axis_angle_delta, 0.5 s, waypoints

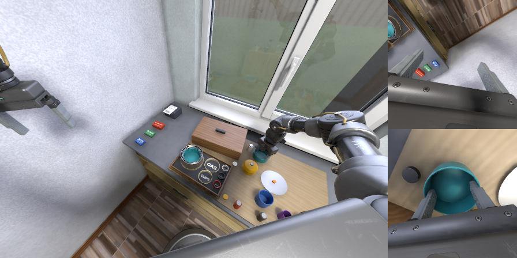R 490 -556 44, 0 0 -100, -99 -15 0, 68. L 470 330 521, 0 0 -100, 0 100 0, 110. Base. Camera 129 -18 778, 68 -15 -72, -22 -98 0

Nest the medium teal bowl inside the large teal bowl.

right position: 0.3 1.3 8.6; rotation: -0.17 -0.91 -0.38 0.1; gripper: 7.0
left position: 0.0 0.0 0.0
